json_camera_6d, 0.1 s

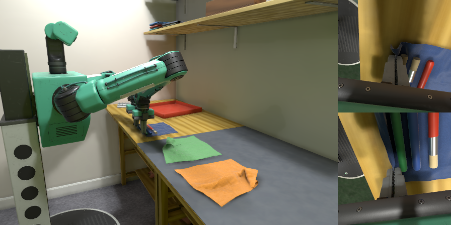R -141 103 1291, -1 97 24, 92 -8 37, 2. L -197 70 1424, -2 97 23, 92 -7 38, 2. Base. Camera 443, 0 -97 -25
{"right": {"position": [-0.141, 0.103, 1.291], "rotation": [-0.380, -0.224, 0.897, 0.925, -0.077, 0.372], "gripper": 0.002}, "left": {"position": [-0.197, 0.070, 1.424], "rotation": [-0.385, -0.224, 0.895, 0.923, -0.071, 0.379], "gripper": 0.002}, "base": [0.000, 0.000, 0.000]}

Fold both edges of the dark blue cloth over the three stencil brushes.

{"right": {"position": [-0.122, 0.085, 1.294], "rotation": [-0.380, -0.222, 0.898, 0.918, 0.029, 0.396], "gripper": 0.000}, "left": {"position": [-0.179, 0.052, 1.427], "rotation": [-0.385, -0.220, 0.896, 0.916, 0.027, 0.400], "gripper": 0.000}, "base": [0.000, 0.000, 0.000]}
